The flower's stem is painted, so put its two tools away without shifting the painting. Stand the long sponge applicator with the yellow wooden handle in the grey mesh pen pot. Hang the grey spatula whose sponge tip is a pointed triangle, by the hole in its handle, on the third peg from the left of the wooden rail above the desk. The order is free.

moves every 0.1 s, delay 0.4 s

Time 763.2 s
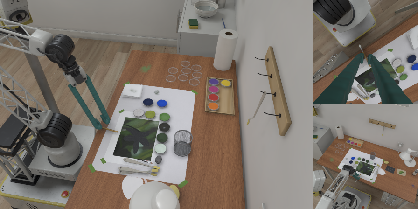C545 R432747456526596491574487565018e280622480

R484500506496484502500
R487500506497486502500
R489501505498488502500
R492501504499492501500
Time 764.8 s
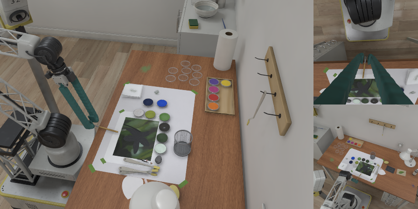C545 R418753461526596491533500594018e264631473

hold
R500499500500500500482
hold
hold
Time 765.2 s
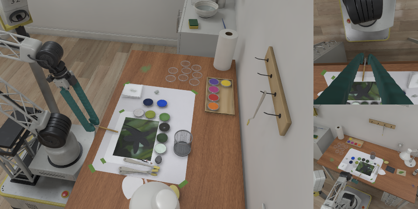C545 R418757461526596491533500594018e265631473

hold
hold
hold
hold
hold
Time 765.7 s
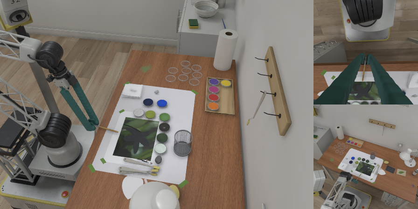C545 R418757461526596491533500594008e265631473

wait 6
R501493499
R503484499
R506474498
R509467496
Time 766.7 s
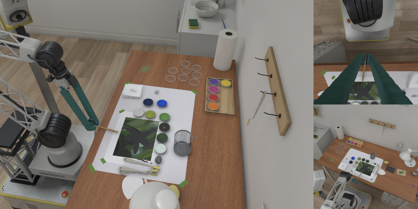C545 R418757461526596491533500594007e265631473

R513463495
R517463492
R522466492
R526468490
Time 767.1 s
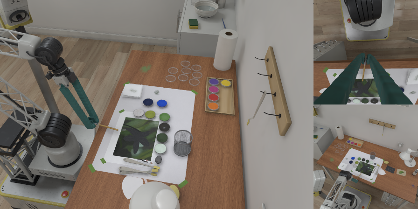C545 R419752461526596491533500594007e265631474

R530471489
R532473489
R530473489
R526472490
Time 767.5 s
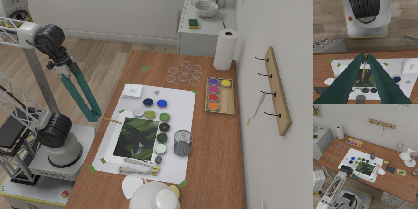C545 R425737458526596492533499594007e272627481

R522474491
R517478493
R512484496
R508489497
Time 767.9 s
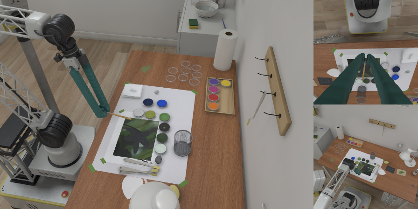C545 R439723454525596491533500594007e286619483

R504494498
hold
hold
hold
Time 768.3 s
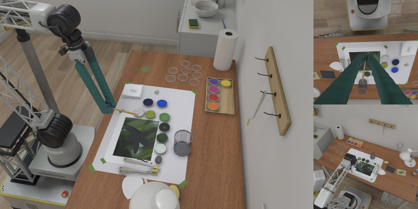C545 R447713451525596491533500594007e294616483

R505499499498497501500
R511498496495494503500
R517497494492490505500
R520495492491487506500
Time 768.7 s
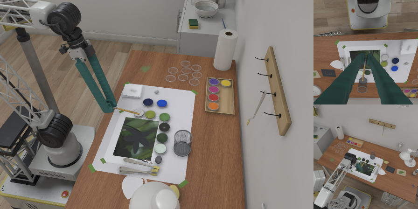C545 R448712450526596491533500594007e294616483

R522494491490485507500
R523494491490485507500
R523495491490486506500
R523495491490486506500
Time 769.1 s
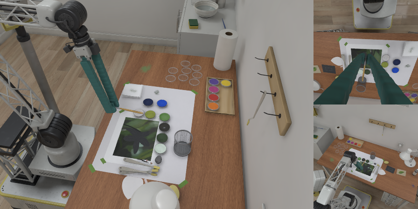C545 R452711449523596486525508596007e300613478

R522495491490485507500
R522494491490485507500
R523494491490485507500
R522494492489486507500
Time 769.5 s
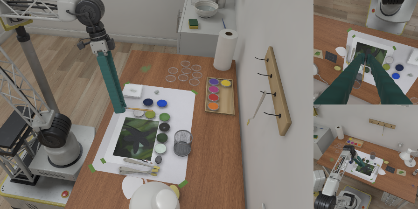C545 R460709446517596477505522597007e315609471

R522494491489486507500
R522495491490486508500
R522495491490486508500
R523495491490486508500
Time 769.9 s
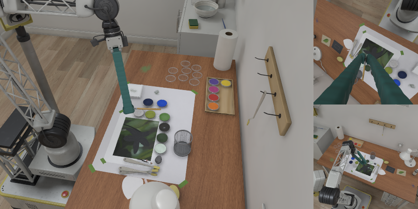C545 R471706442513593466478537590007e329606469

R523494491489485508500
R522494491489485508500
R522494491490486508500
R522494492490486508500
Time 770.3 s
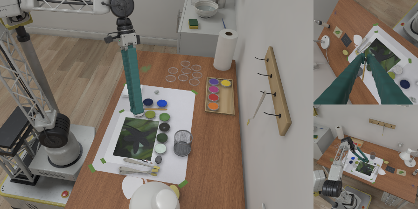C545 R481704438511588454456545577007e342604469

R522495491490486509500
R522494491489486509500
R523494491489487509500
R523494492489487508500
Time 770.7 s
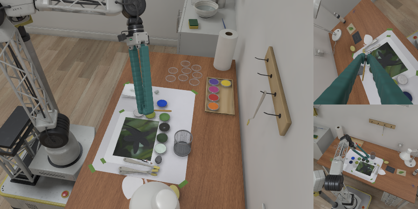C545 R489702435511583445437549561007e353603470

R522495491489486508500
R522494491489486509500
R522494491489487509500
R522494492489487509500
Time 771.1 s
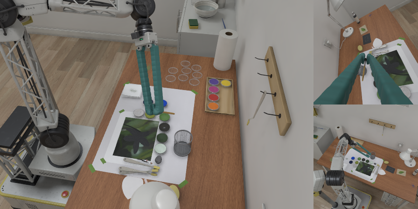C545 R500699431512575434419546537007e363603472

R522494491489487509500
R522494491489487509500
R523494492489487509500
R523494492488487510500
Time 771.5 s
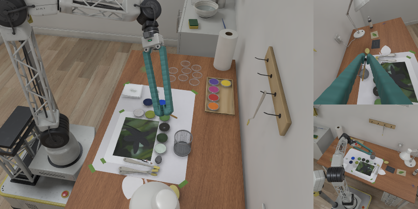C545 R509696427516566426408538514007e370603474

R522494492488488510500
R522494492488488509500
R520495493489489508500
R517496494491491507500
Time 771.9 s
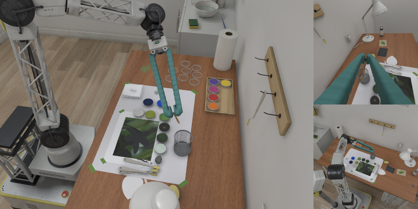C545 R519694424522556420403524491007e376603475

R512497495493494505500
R508497496496496503500
R504498498498497501500
hold
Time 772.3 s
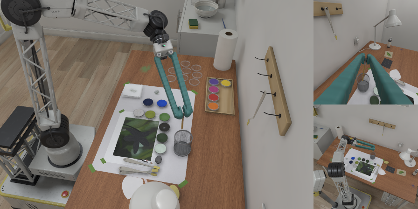C545 R528692420528545415404507472007e381604477

hold
hold
R499508500
R499516500
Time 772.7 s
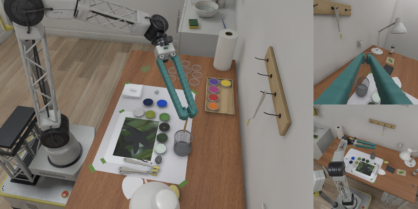C545 R532691419531541414406500466007e382604477

R499523500
R499527500
R500533500
R500536500
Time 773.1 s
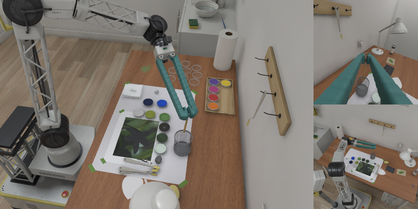C545 R532691419532541415406500465007e382604477

R500533500
R499527500
R500521500
R500517500
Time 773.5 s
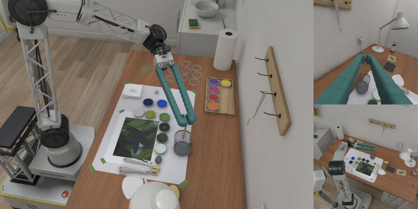C545 R532703419532540414406500465007e386605478

R500514500
R500511500
R500506500
hold
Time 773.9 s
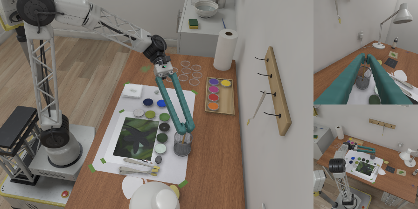C545 R532715419532540414406500465007e392606480

hold
R500500500500500500520
hold
hold
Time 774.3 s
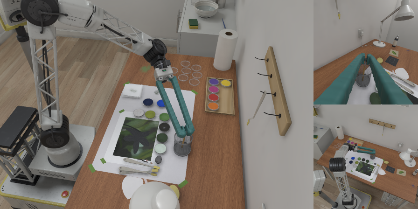C545 R532720419532541414406500465005e395606481

hold
hold
hold
hold
hold
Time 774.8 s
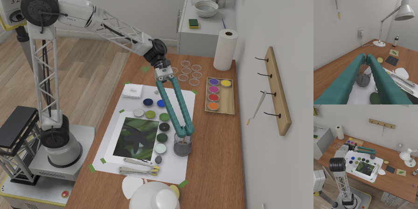C545 R532720419532541414406500465005e395606481

hold
hold
hold
hold
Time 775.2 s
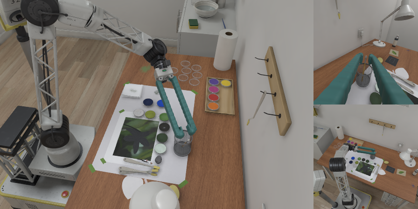C545 R532720419532541414406500465026e395606481

R499499501
R498495505
R496490511
R493485518
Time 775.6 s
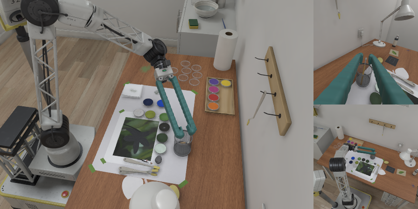C545 R532720419532541414406500465026e395606481

R491480524500500500540
R490476528500500500540
R490475530500501500540
R489474531500501500540
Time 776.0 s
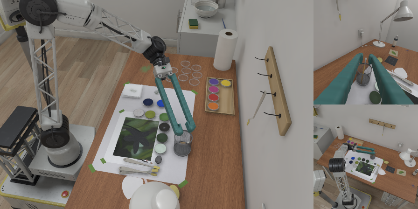C545 R531717422532541414406500465026e393606481

R489474530500500500540
R490477526
R493482521
R495488515
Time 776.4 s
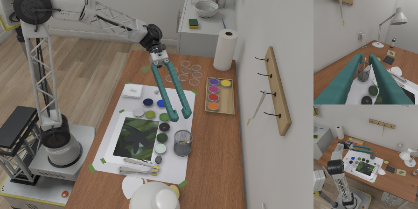C545 R526707434532541414406500465033e387605482

R496492509
R499496504
hold
R500500500
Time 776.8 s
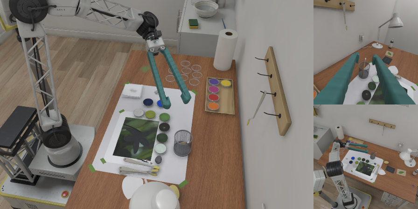C545 R523699444533541415407500465064e382604482

hold
hold
hold
hold
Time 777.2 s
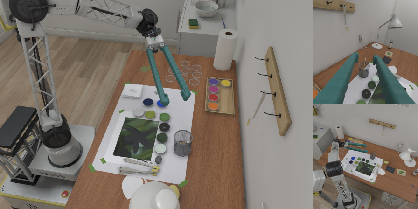C545 R522697447532541415406500465069e382604482

hold
hold
hold
hold
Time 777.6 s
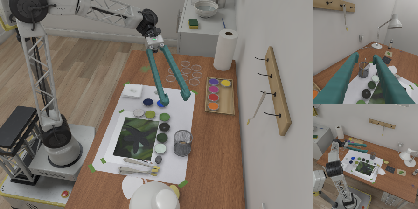C545 R522697447532541415406500465069e382604482

hold
hold
hold
hold
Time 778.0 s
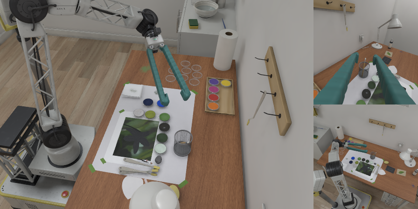C545 R522697447532541415406500465069e382604482

done
